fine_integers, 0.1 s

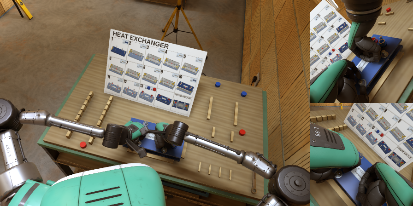R 424 -16 67, -23 14 -96, 93 31 -18, 0, tips 17 40 106, 19 51 108, 7 44 69, -10 40 61, -21 40 56. L 404 53 71, -1 0 -100, -94 35 1, 10, tips 18 -29 107, 18 -65 108, 6 -43 74, -10 -40 66, -21 -39 60. Base. Camera 14 -89 907, 58 13 -81, 26 -96 4
42417,-1576,6706,-17033,-23111,378,0,1719,3952,10626,1919,5072,10805,663,4372,6913,-982,4039,6148,-2145,3963,5581,40375,5286,7122,17861,-25764,-76,1028,1796,-2891,10662,1776,-6517,10785,637,-4321,7429,-965,-4004,6604,-2107,-3869,5976,0,0,0

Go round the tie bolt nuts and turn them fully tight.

42437,-1577,6071,-17031,-23110,382,0,1757,4163,10487,1945,4803,10653,654,4363,6858,-982,4139,6048,-2098,4016,5499,40375,5284,7120,17861,-25764,-76,1067,1811,-2904,10694,1779,-6494,10775,636,-4327,7446,-970,-4002,6556,-2083,-3864,5979,9,4,1
